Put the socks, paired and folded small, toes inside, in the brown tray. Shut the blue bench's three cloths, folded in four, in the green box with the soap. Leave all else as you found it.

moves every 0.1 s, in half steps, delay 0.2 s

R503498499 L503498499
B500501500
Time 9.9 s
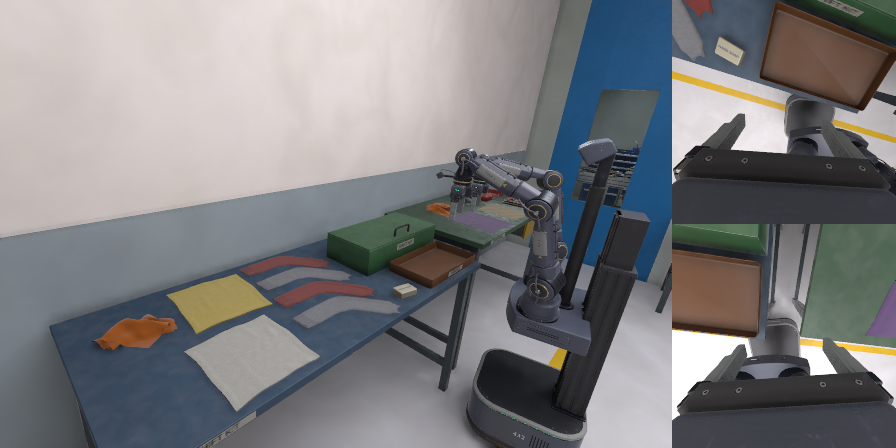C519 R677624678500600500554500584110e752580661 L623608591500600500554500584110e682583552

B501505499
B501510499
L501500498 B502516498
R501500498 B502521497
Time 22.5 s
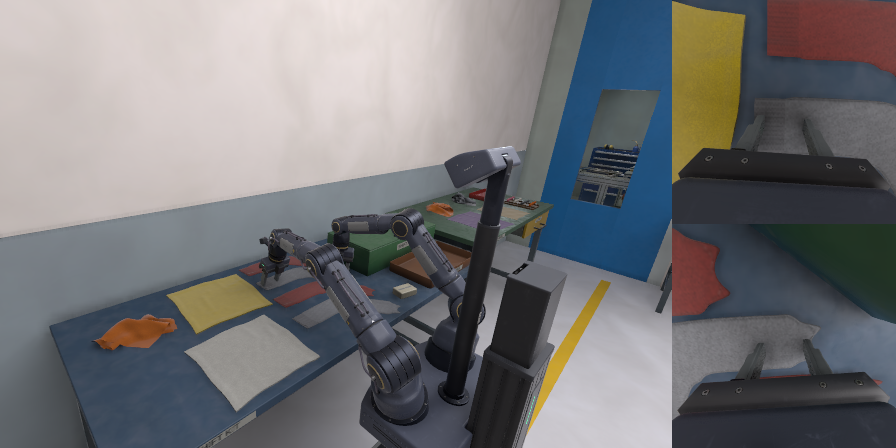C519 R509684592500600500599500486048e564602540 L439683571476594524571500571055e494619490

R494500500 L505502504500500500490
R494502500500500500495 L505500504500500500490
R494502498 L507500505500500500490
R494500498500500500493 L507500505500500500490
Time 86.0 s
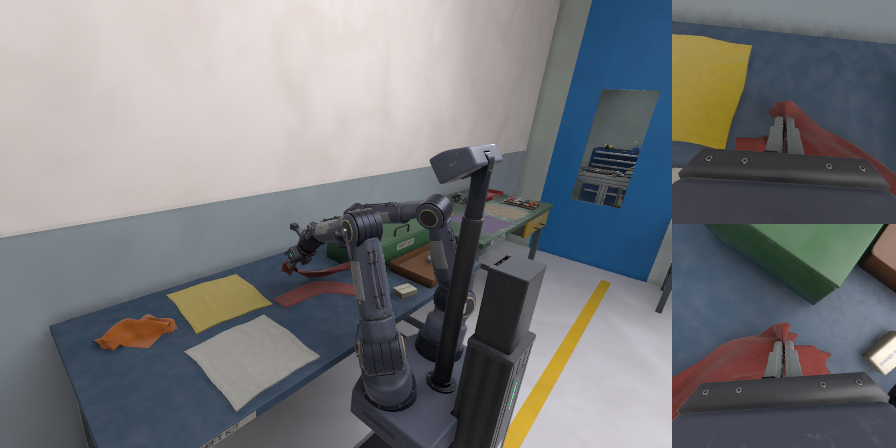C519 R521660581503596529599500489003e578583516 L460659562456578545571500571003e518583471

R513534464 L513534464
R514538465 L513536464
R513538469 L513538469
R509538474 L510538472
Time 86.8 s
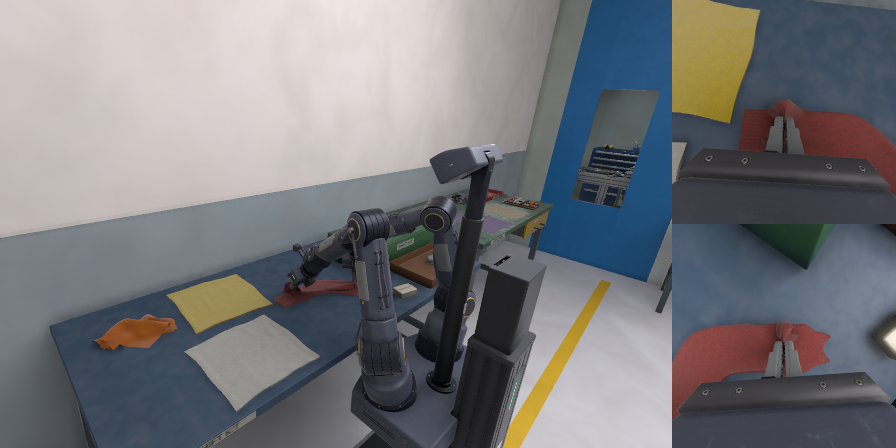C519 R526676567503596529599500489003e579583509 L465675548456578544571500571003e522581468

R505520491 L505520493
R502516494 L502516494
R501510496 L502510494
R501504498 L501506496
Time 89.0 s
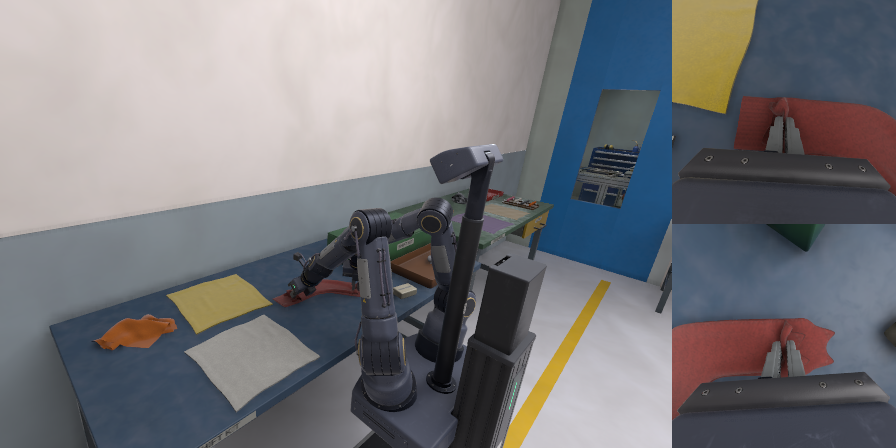C519 R526683565503596529599500489008e577584508 L466682546456578545571500571007e524582473

hold
L501500498500500500505
hold
hold
hold
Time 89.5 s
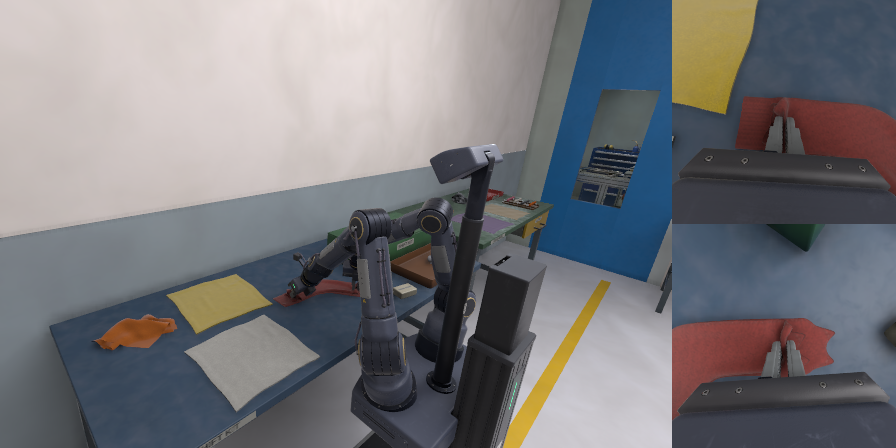C519 R526683565503596529599500489008e577584508 L465682546456578545571500571004e524582473

hold
L503500499500500500497
hold
hold
hold
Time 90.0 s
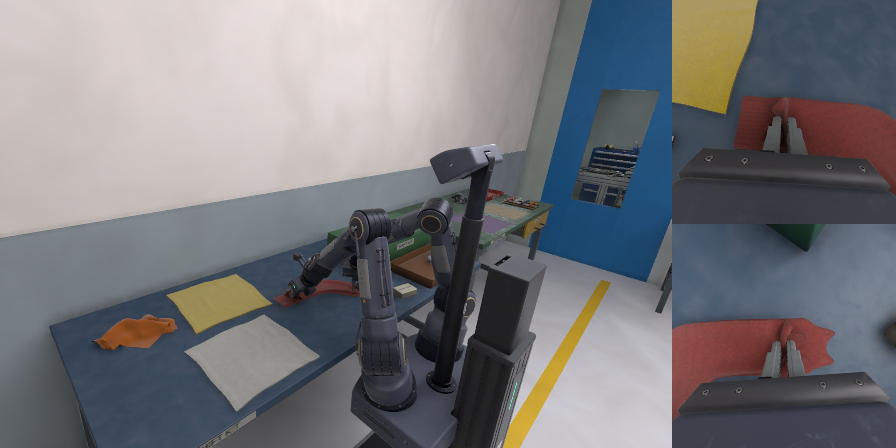C519 R526683565503596529599500489008e577584508 L465682546456578545571500571009e524582473

L500500500499500502505
hold
L502498501500500500500
hold
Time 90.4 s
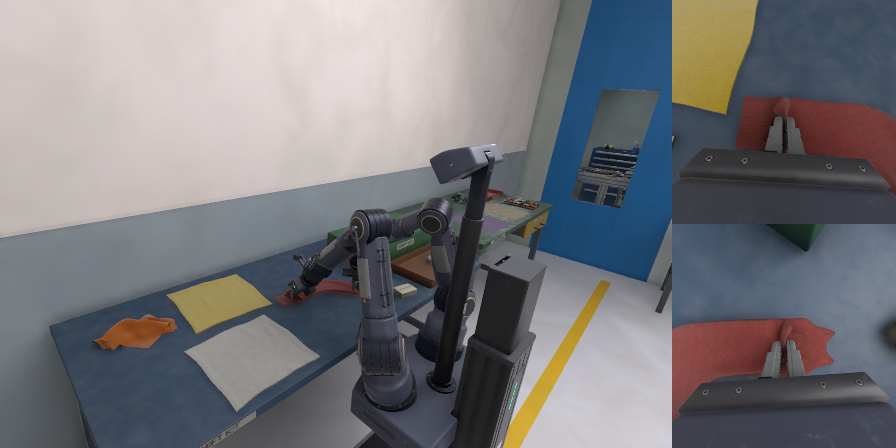C519 R526683565503596529599500489008e577584508 L465682546456578545571500571004e524582473

hold
L501500498500500500497
hold
hold
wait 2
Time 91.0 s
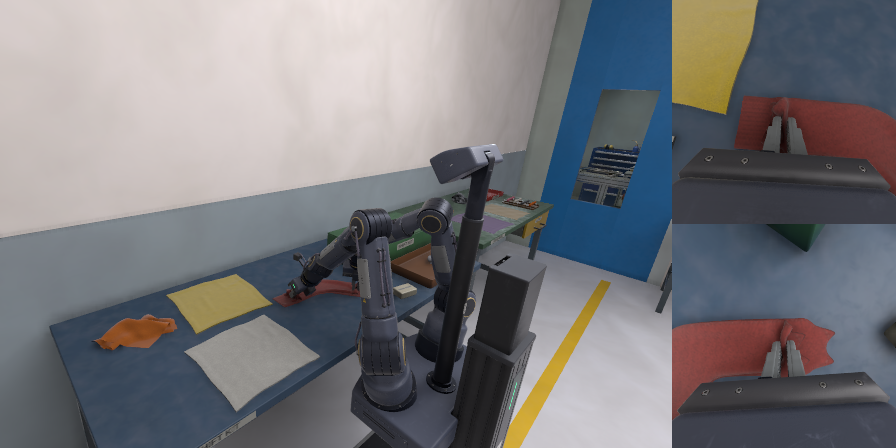C519 R526683565503596529599500489008e577584508 L465682546456578545571500571009e524582473

L502500501500500500505
hold
hold
hold
L501500498500500500497
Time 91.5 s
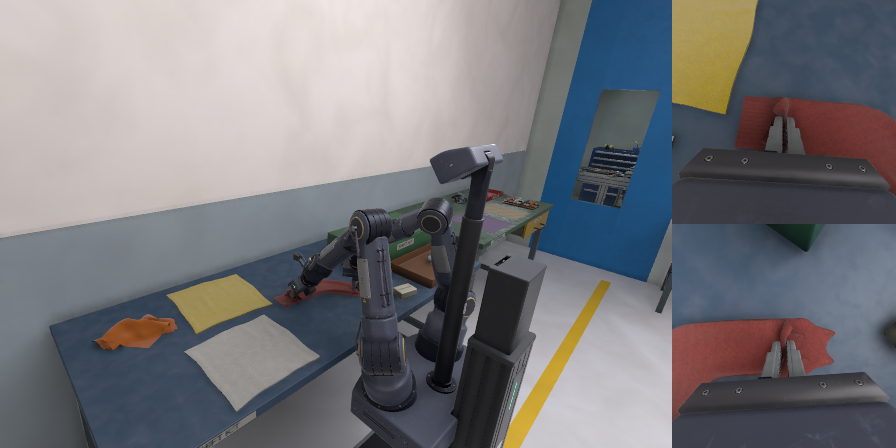C519 R526683565503596529599500489008e577584508 L465682546456578545571500571007e524582473

hold
hold
L503500499500500500509
hold
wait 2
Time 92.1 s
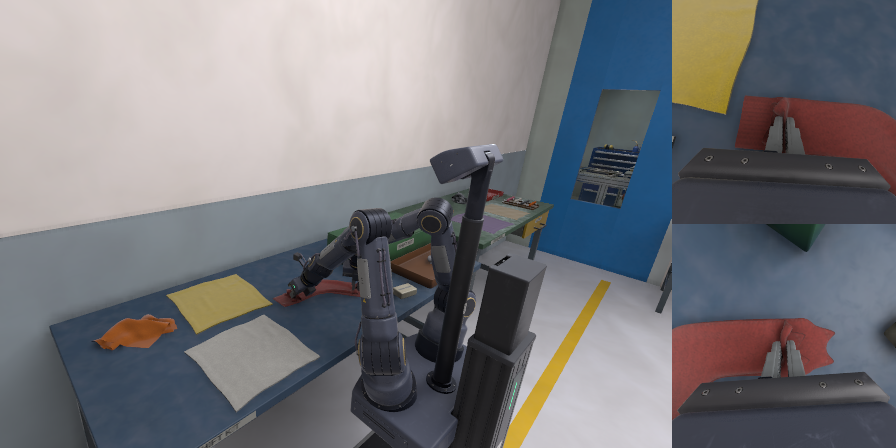C519 R526683565503596529599500489008e577584508 L465682546456578545571500571004e524582473

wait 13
R503498499500500500509 L500500500500500500510
R505498498 L497500497
R510500497500500500519 L494500492500500500520
R513500498 L493500489
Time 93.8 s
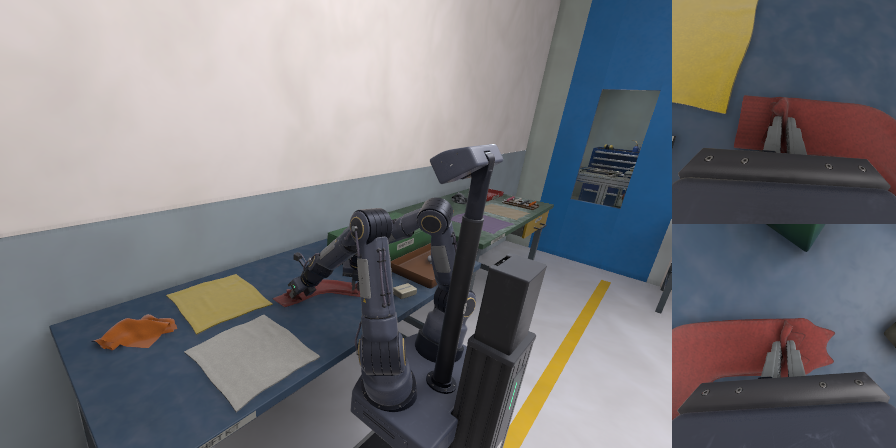C519 R526683565503596529599500489008e577584508 L465682546456578545571500571007e524582473

R513498498502500501524 L493500491500500500515
R511498498 L494500492
R511500498500500500510 L494498492500500500510
R513500498 L493500491
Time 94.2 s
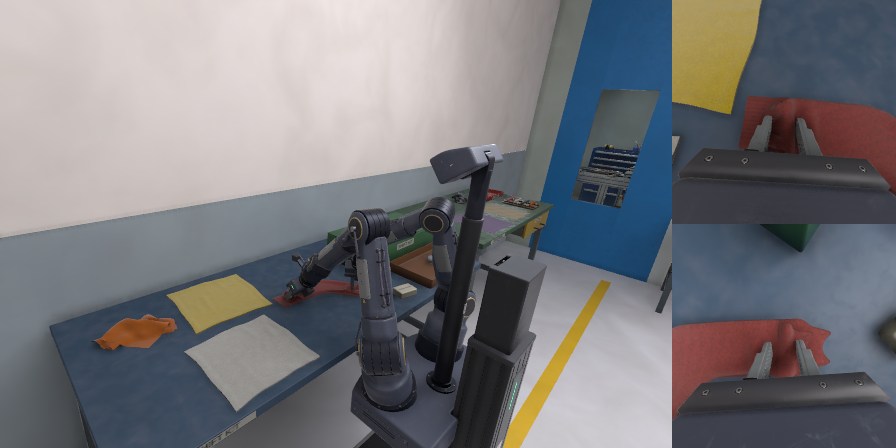C519 R529682565503596529599500489036e578583508 L464682545456578545571500571036e523582472

R513498498500500500510 L493500491500500500510
R513498498 L493498491
R513500498 L494498492
L496500494
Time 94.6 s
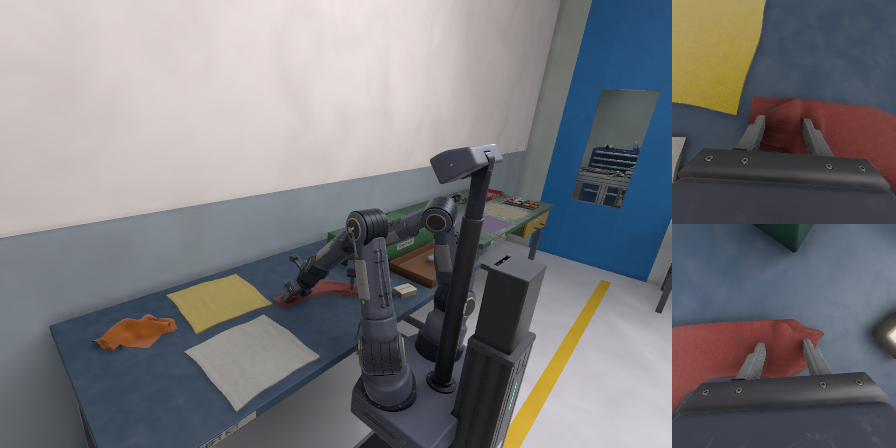C519 R531683565503596529599500489056e580582508 L462682543456578545571500571056e521582471

R504496499 L499496496
R502486501496500501500 L499480497
R500474500491500501500 L498460495
R501468498487500502500 L498450495
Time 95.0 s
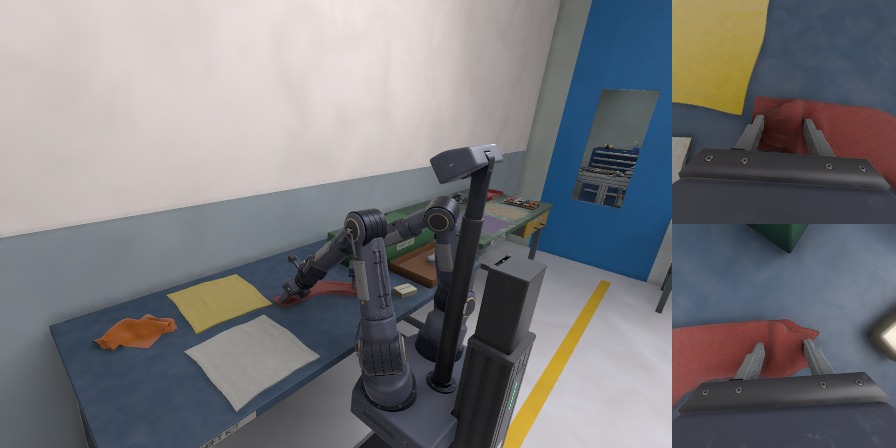C519 R532682565503596529599500489056e582582508 L461682542456578545571500571056e520582470

R503470497487500502497 L494446492498500499500
R507480498488500504500 L484444473492500493500
R513488498487502506494 L474438448486500487500
R517494495487502508500 L468436434483500481500
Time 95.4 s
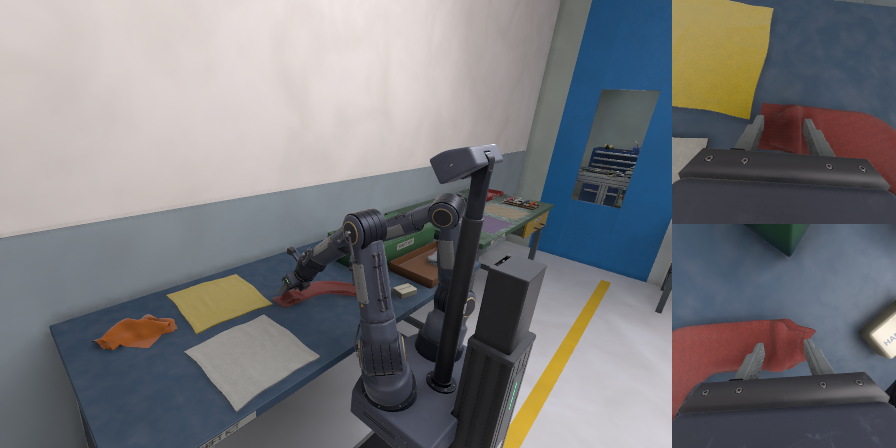C519 R532678564502597523599500489056e586580512 L461674541456578545571500571056e519580461

R517494493487502508493 L470436434481500481500
R517496495487502508500 L468436434479500480500
R516496497487502508497 L468438434479500480500
R517496495485502507500 L461446431483500483500
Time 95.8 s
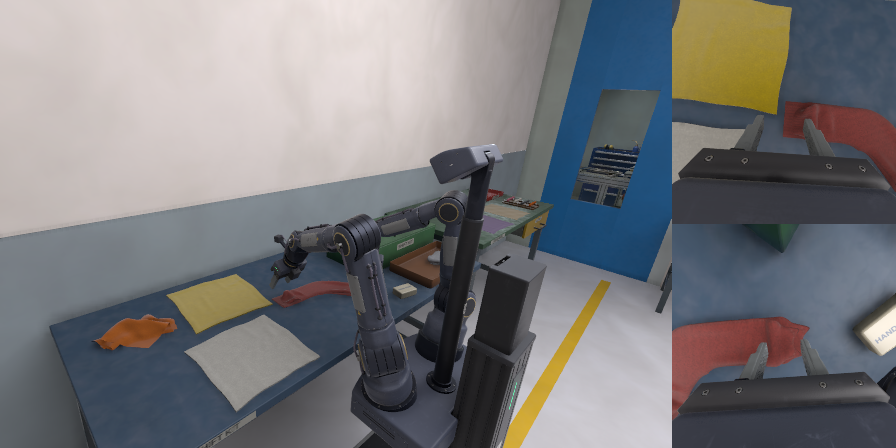C519 R535675564497599512599504488047e593579517 L454660529465587535571500571056e513581447

R517494495487502506500 L455456429486500487500
R510496495492500504500 L451462428488500487500
L453464428488500487500
L452466430487500489500
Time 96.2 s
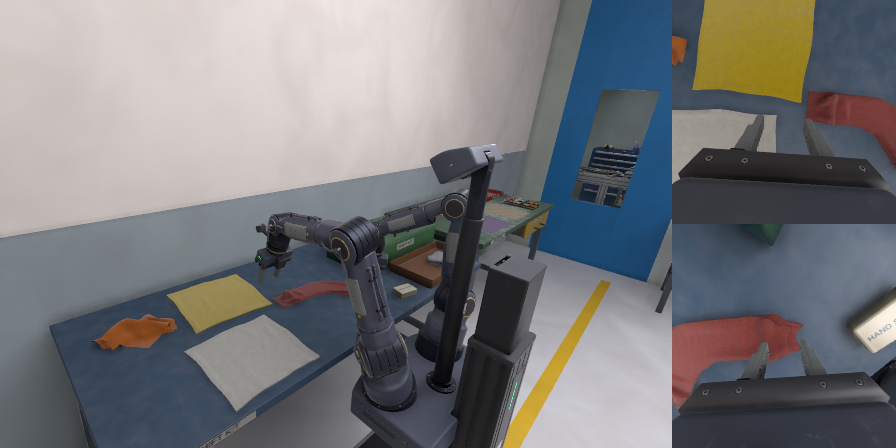C519 R538674563492600503599508486044e599578522 L446649515477594524571500570056e511581444

R502498501 L452464430487498489500
L453464428487498489500
L456464432489500488500
L475478457
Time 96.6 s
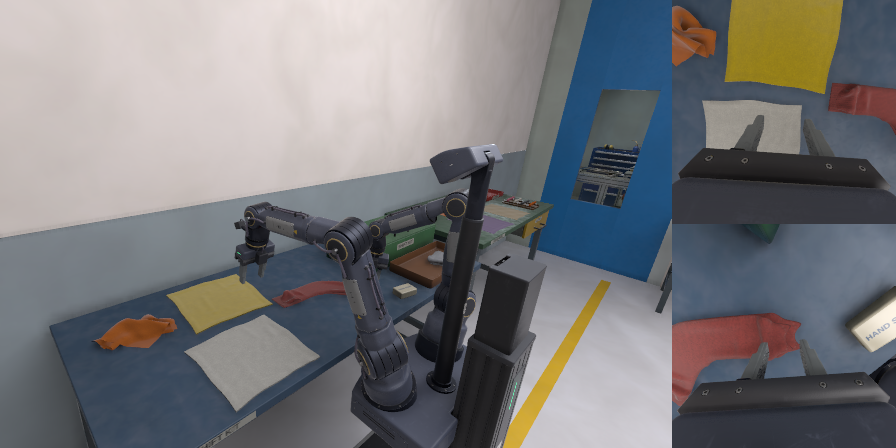C519 R538674563491600501599509486044e600578523 L435642501485598515571500570056e508582446

hold
L503498499
hold
hold
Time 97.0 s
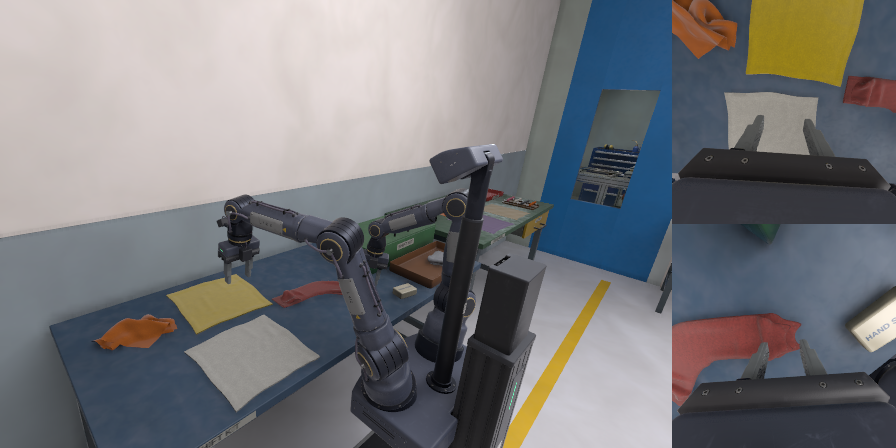C519 R538674563491600502599509486044e600578523 L429637492491599511571499570056e504584448

hold
R502500501
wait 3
R503512499500500500503
R503526499500500500504 L502498501498500499500
R503534497
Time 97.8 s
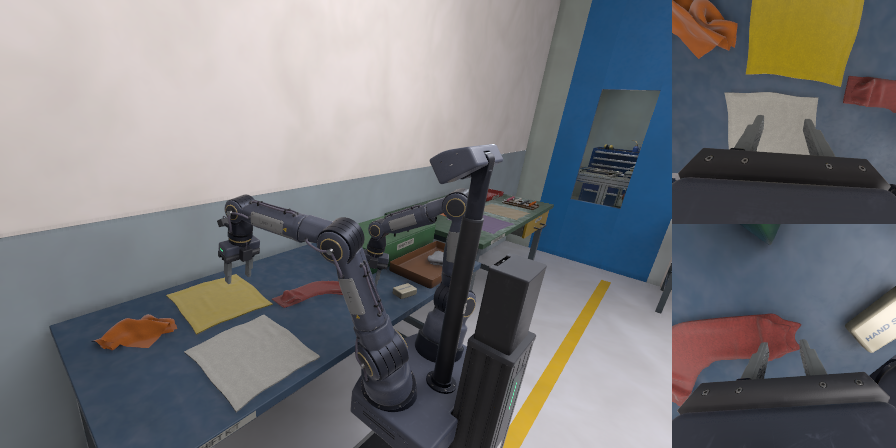C519 R538674563491600502599509486044e600578523 L429637492490599511571500571056e504584448

R501530496e474502495
R501524496
R501516498
R502514501
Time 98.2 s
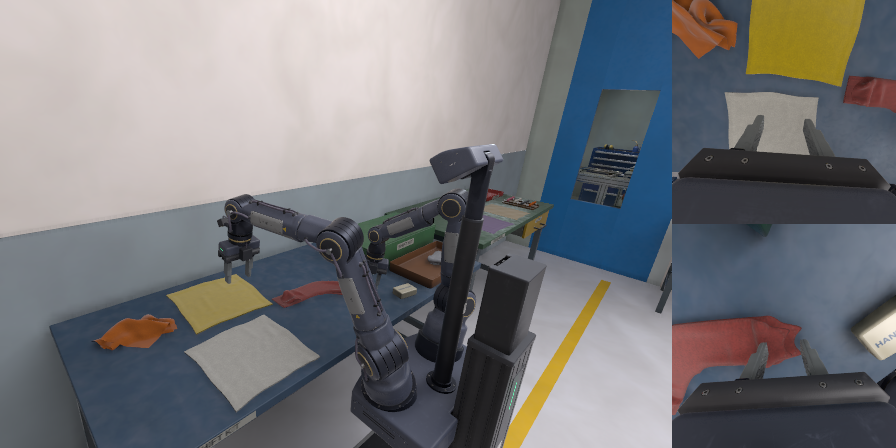C519 R538681563492600501599508486048e596578523 L429637492491599510571500570056e504584449

R502512501 L503498499
R503508499
R501502498499500502495
hold
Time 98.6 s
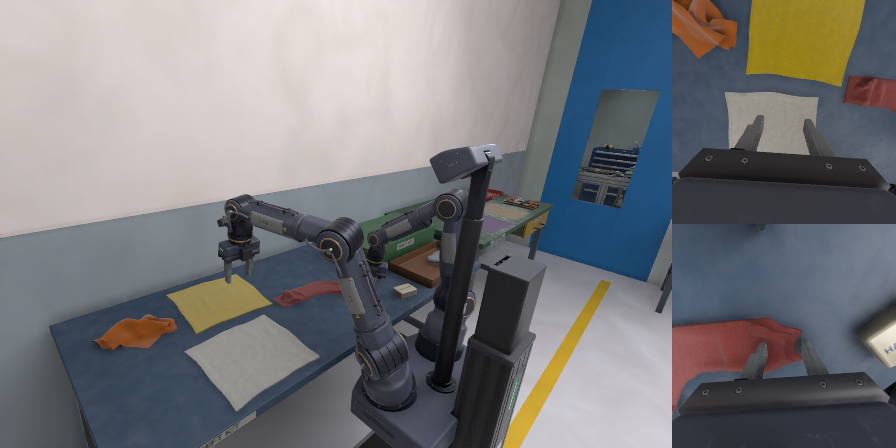C519 R538684563492600502599508486048e593579523 L429637492491599510571500571056e504584449

R496502499499500502490
R494502500501500503500
R491502501501500504491
R496502501501500504500
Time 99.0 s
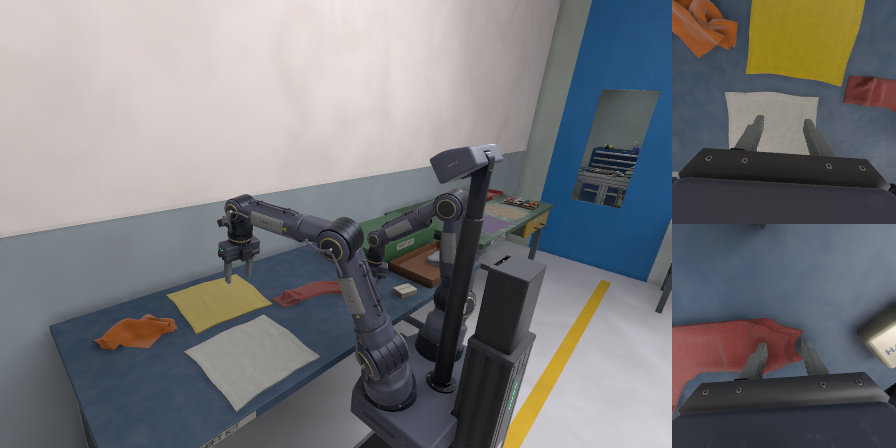C519 R538684563491600501599509486048e593579523 L429637492491599510571500571056e504584449

R496502501501502504494
R494502500500500506500
R496500501500500506495
R493502502502500507500
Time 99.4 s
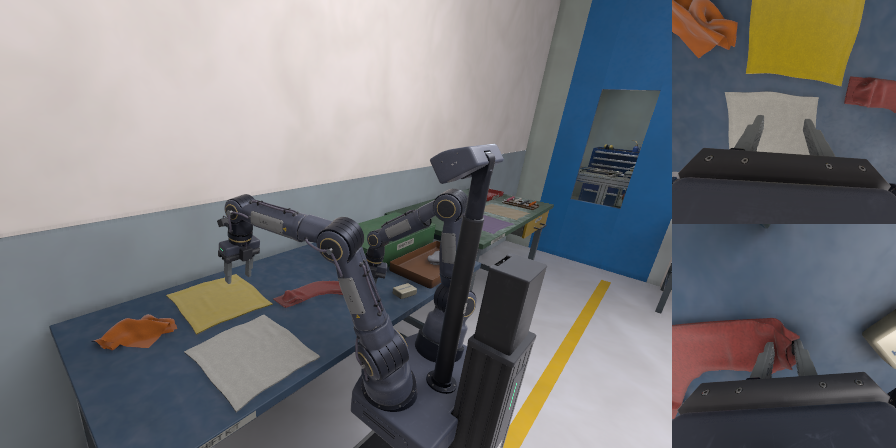C519 R537684563489599502598511486028e593579523 L429637492491599510571500570056e504584449

R496502501502500505495
R493502502502500507500
R496500501501500509493
R493502502500500511500
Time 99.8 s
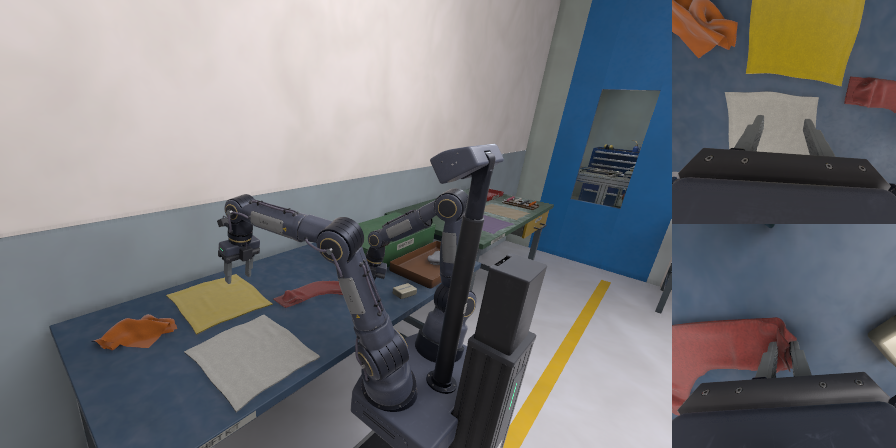C519 R536684563486599502598514486019e593578524 L429637492491599510571500571056e504584449

R496502501501500509497
R494502500
R496502499
R498502499500500500492
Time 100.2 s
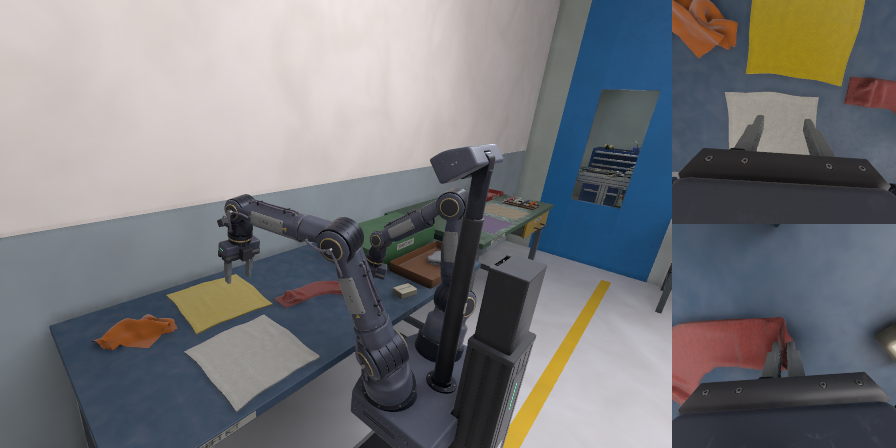C519 R534684563480598503597520486008e596578525 L429637492491599510571500571056e504584449

R498502499
hold
hold
hold
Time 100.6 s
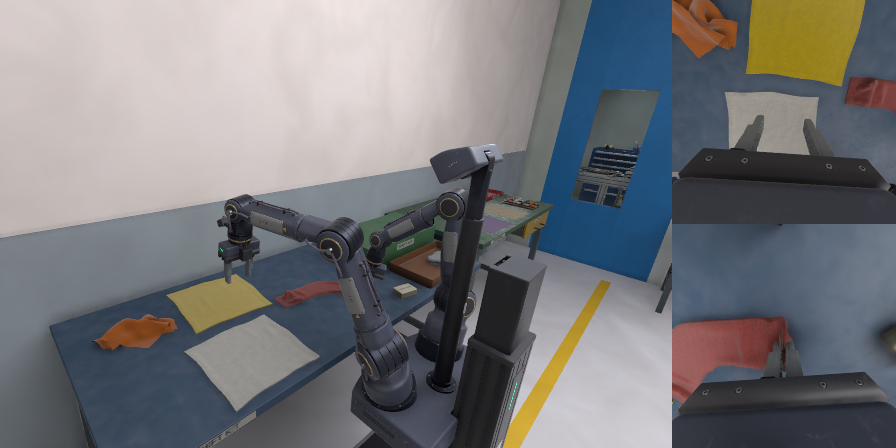C519 R533684563480598503597521486005e595578525 L429637492491599510571500571056e504584449

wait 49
R496492499501498498500
R491482497499496496500
R487472495498492493500
R483466494499490491500
R483464494501490492500
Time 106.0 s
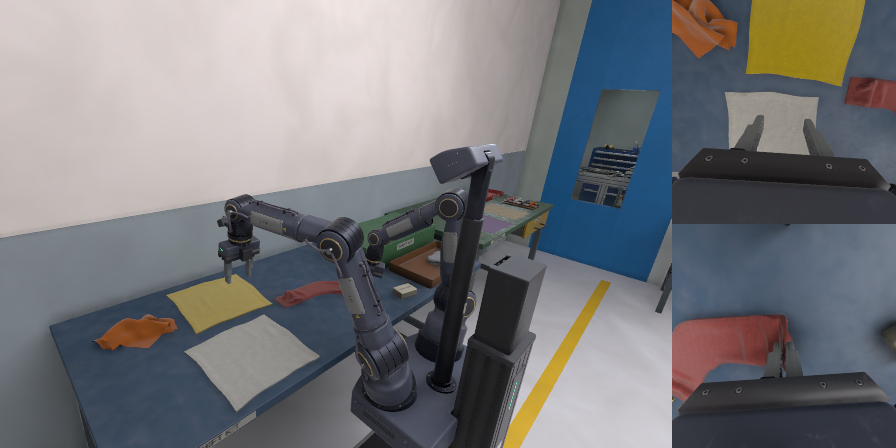C519 R532682563482598502598519488005e595578524 L429637492491599510571500571056e504584449

R483466494501492492500
R487472495498494493500
R491478497498494493500
R496486499
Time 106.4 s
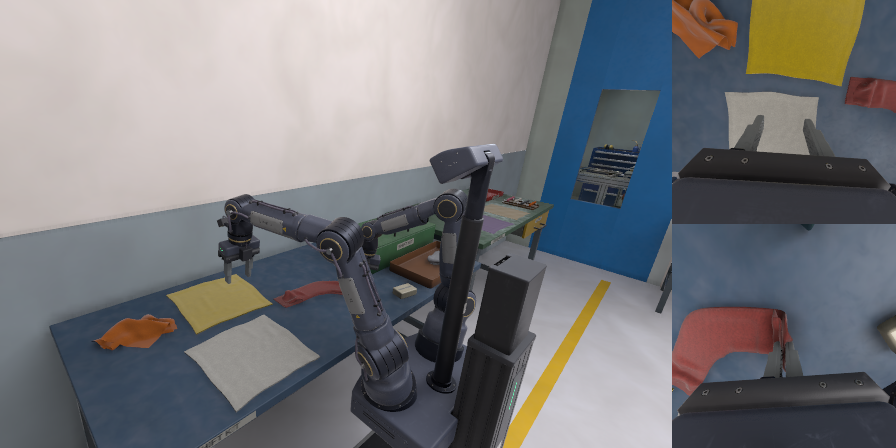C519 R528675562487599501599513494005e593579523 L429637492491599510571500571056e504584449

R501494498
hold
hold
R484478497501492496500
R467456491503484492500
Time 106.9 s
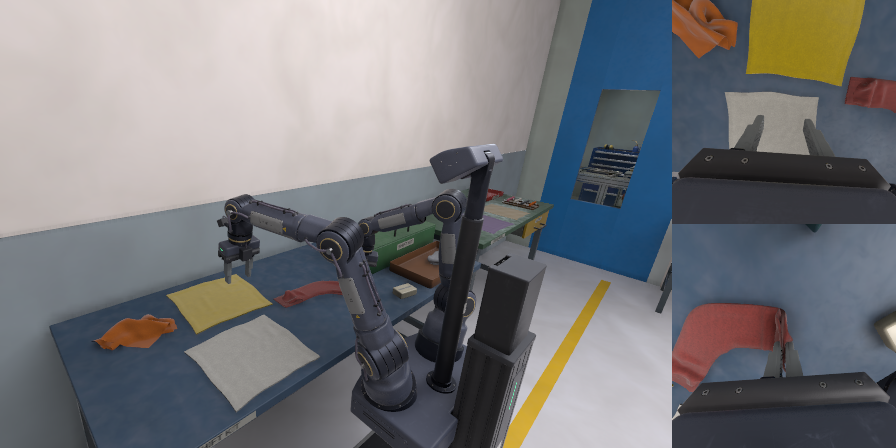C519 R527673562490599500599510496005e591579522 L429637492491599510571500571056e504584449

R456444487502480488500
R452448485504478489500
R450454487504474489500
R450462485505474491500
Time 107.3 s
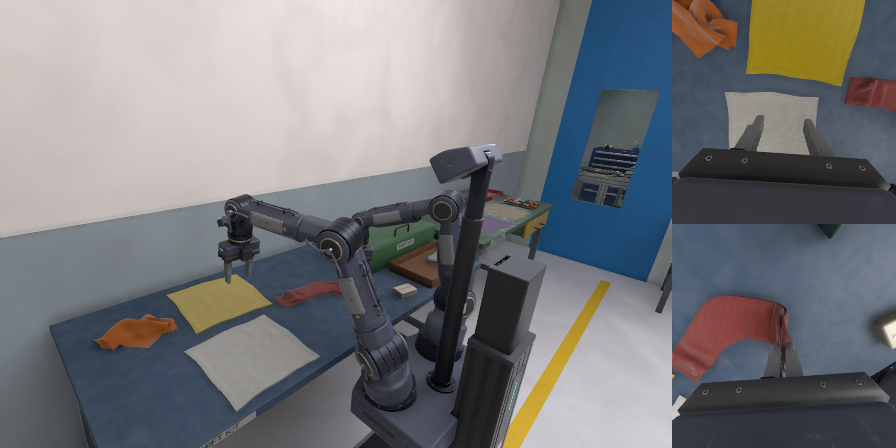C519 R521665560494600501600506505004e587580521 L429637492491599510571500571056e504584449

R450468487505474493500
R450472487505474493500
R451480487505474493500
R450486487506474494500
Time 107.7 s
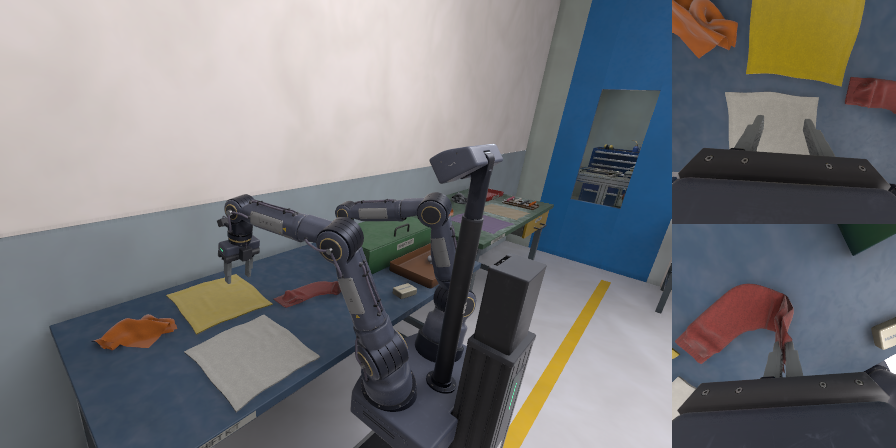C519 R510657557501600504597498523004e578583520 L429637492491599510571500571056e504584449

R450498487508474494500e450526487
R448508486508476496500e448530486
R446518483508476496500
R448526486508476496500
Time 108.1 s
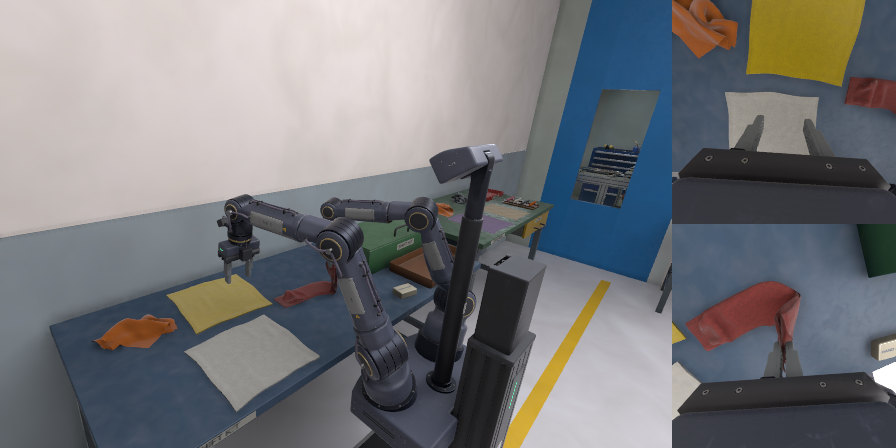C519 R499654555505599509591492540004e568587518 L429637492491599510571500571056e504584449

R448532486508478496500
R447536488510480497500
R448540486509482499500
R448546486509482499500
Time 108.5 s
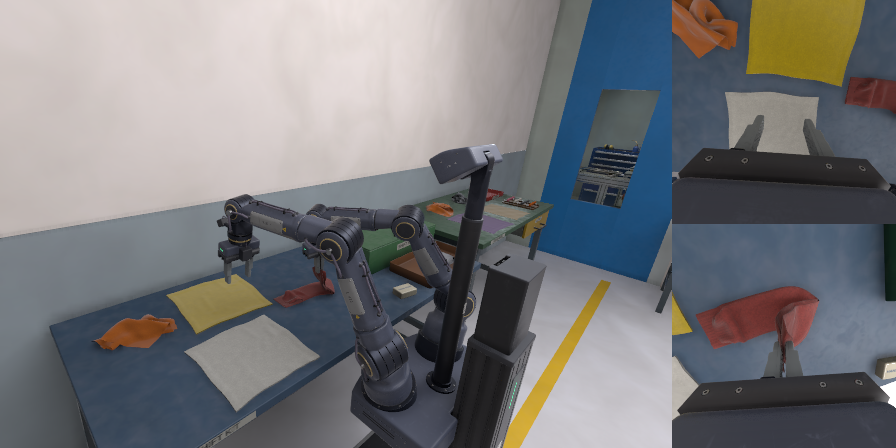C519 R488659552507599515583486554004e557594516 L429637492491599510571500571056e504584449

R451550487509486499500
R457548489509488499500
R467542491507492498500
R475532491505494498500
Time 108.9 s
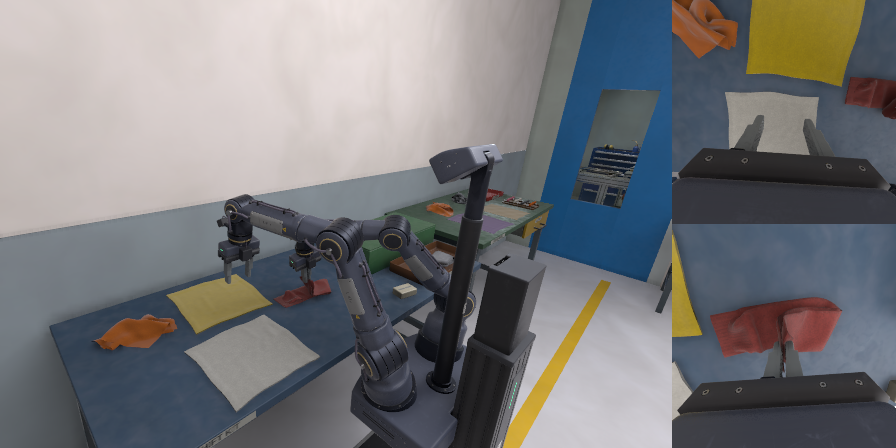C519 R477669549506597522576481562004e548602514 L429637492491599510571500571056e504584449

R481526493503496497500
R483522494503496497500
R488516498503498497500
R492510497503498499510
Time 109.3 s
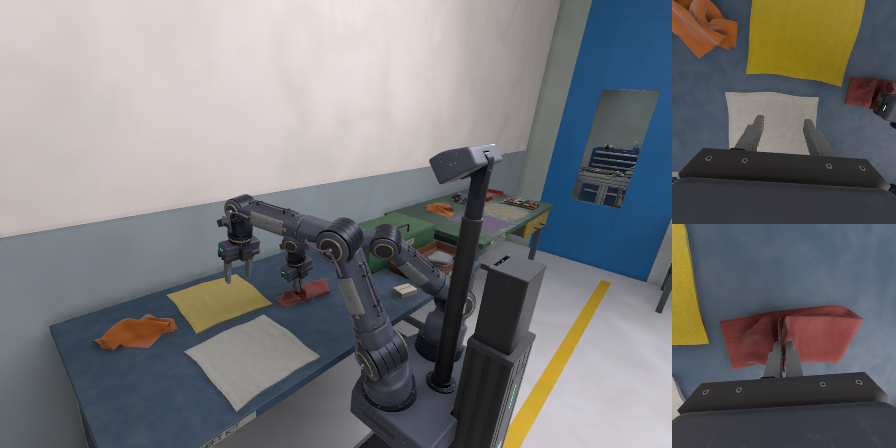C519 R470677547507596526572477565004e542610513 L429637492491599510571500571056e504584449

R498504499
R501500498500498500509
R501498498
R499498496500500500513
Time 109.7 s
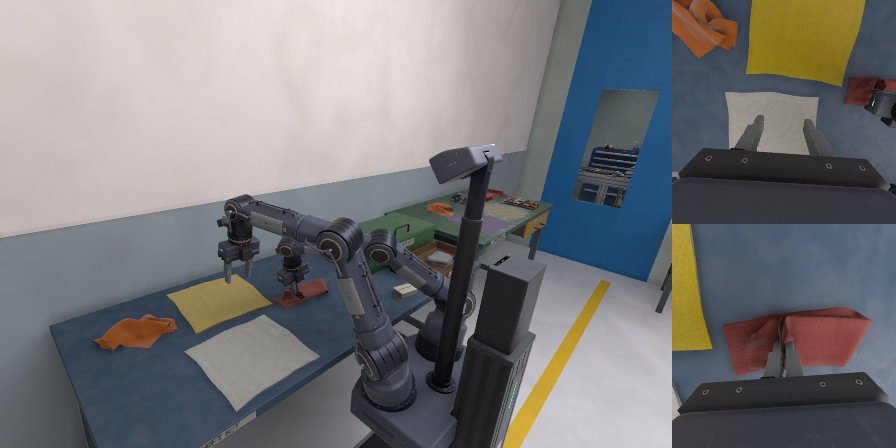C519 R468679547508596528571475565004e539613513 L429637492491599510571500571056e504584449

R498496495
R494496492
R489496488499500502500
R485496482498500506511
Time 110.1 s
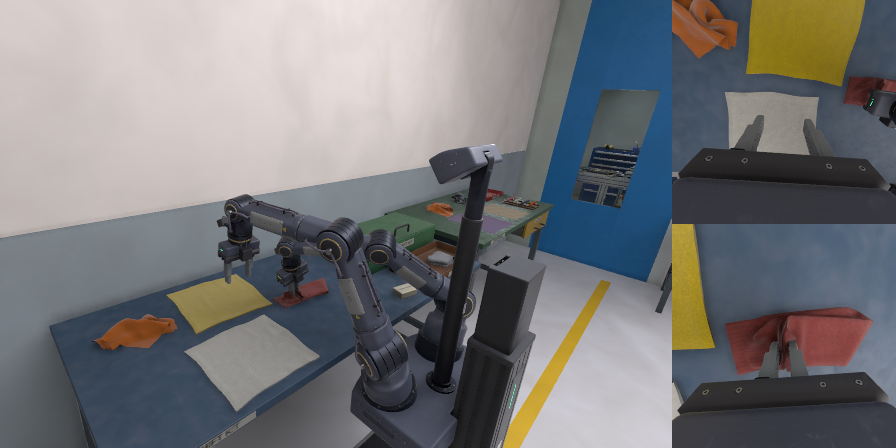C519 R467679546509596528571475566013e538614513 L429637492491599510571500571056e504584449

R482494479495498509500
R481494476494498511500
R483492481493498513500
R490488486493498513506
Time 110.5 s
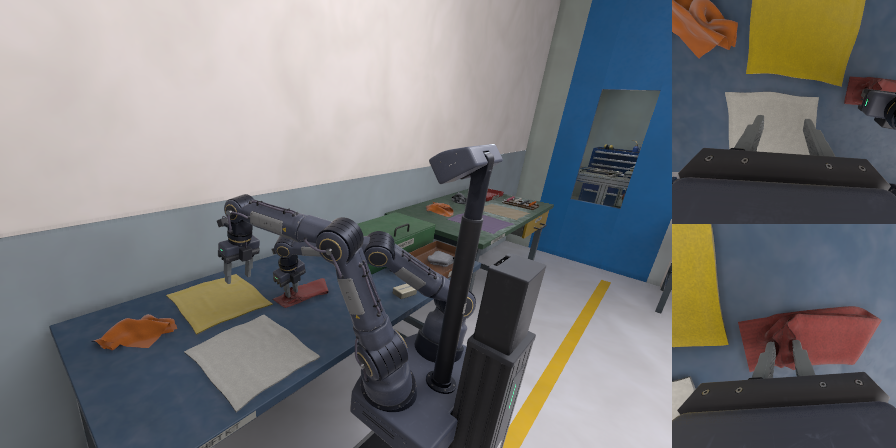C519 R464679543506596526572478566024e538615512 L429637492491599510571500571056e504584449

R499476496492498512500
R508464501490498511505
R513456507490498509500
R514456507493498508500
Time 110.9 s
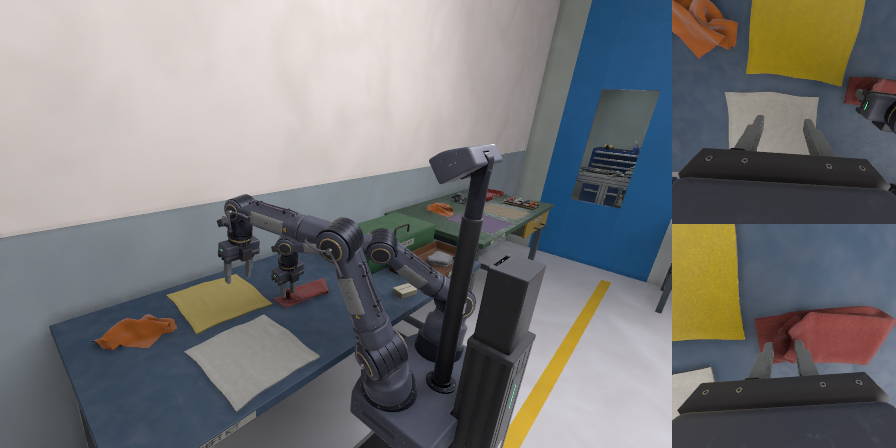C519 R461677540498597522572486568030e540612513 L429637492491599510571500571056e504584449

R509470505496498505500
R506488500
hold
hold
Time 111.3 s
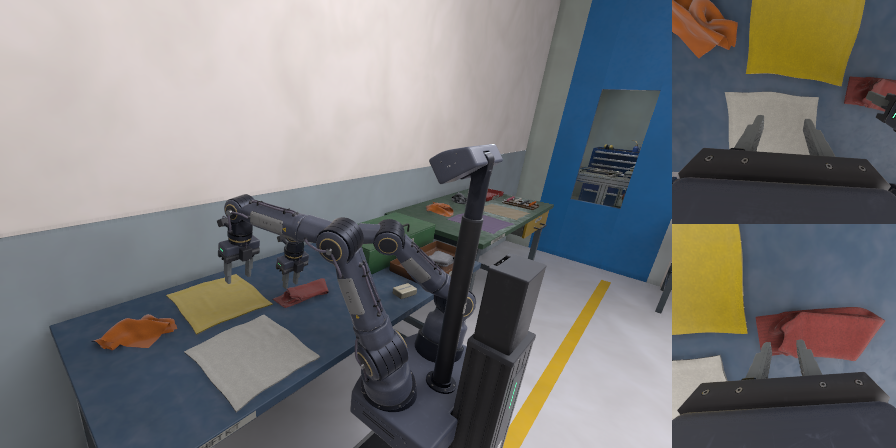C519 R463668541491598516572495570035e545605515 L429637492491599510571500570056e504584449

R514500513496502501500
R529500527491504501504
R544502539489506502500
R549502541487506502506e532470524
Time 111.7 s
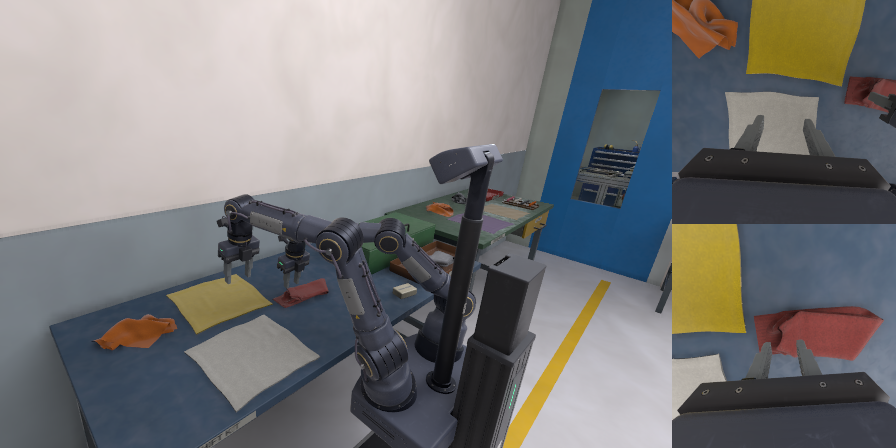C519 R465668543491599515572496569035e546604515 L429637492491599510571500571056e504584449

R555502549487506502500
R557504554484506503508
R559504555484506503500
R557504550485508501500
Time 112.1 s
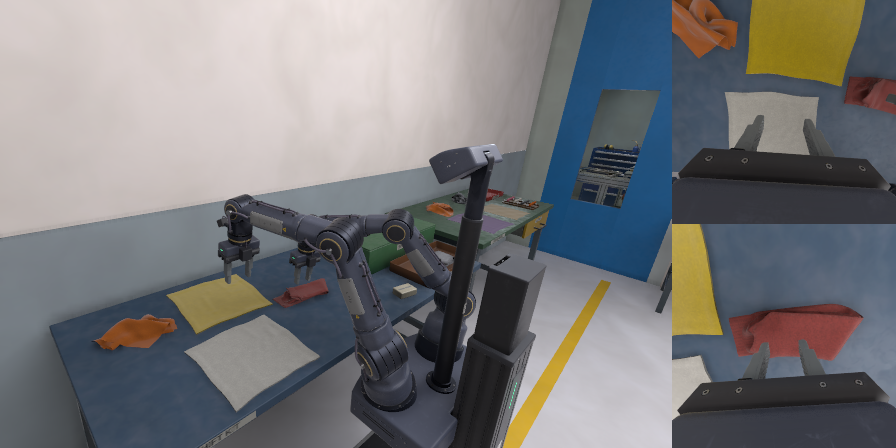C519 R475669552490599506575504566043e552598521 L429637492491599510571500571056e504584449

R552502544487506502500
R549502542487506502505
R541502535489504502500
R531502528491504501500
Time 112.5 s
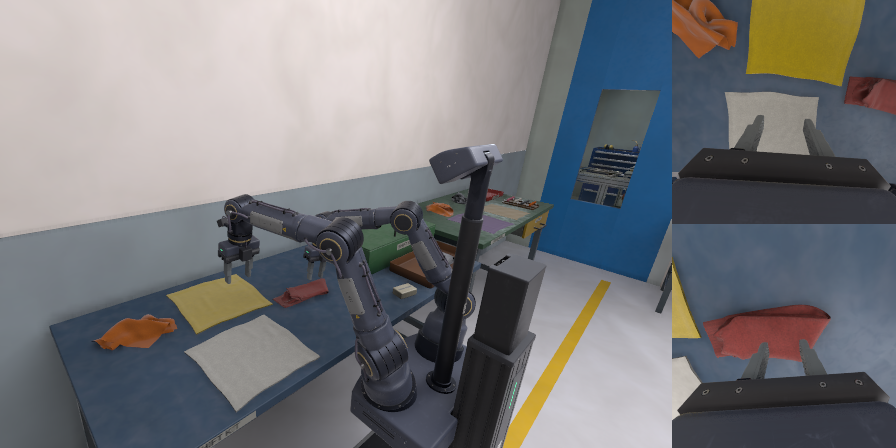C519 R486670562488599495578512562048e560593530 L429637492491599510571500571056e504584449

R516498514
R507498505
hold
hold
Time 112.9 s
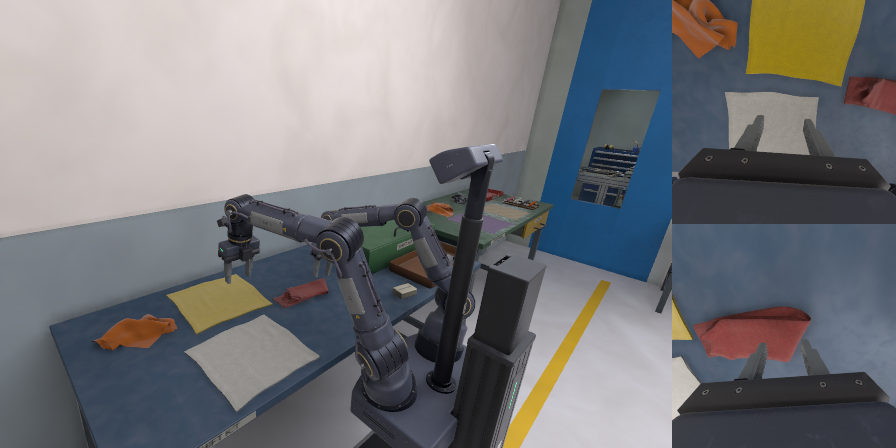C519 R491671566487599490579516559048e564591535 L429637492491599510571500571056e504584449

R511514504
R518528508
R522534510
R520534509
R515528505
